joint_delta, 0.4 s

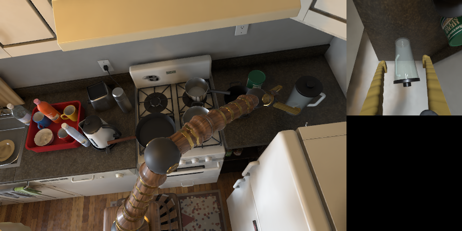R joints 57 28 87 -38 19 46, 582 -979 188, 24 -73 -63, 95 31 0, 140. Camera -27 -409 1356, 46 5 -89, -9 -99 -11

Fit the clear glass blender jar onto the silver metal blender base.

R511560435525496470500
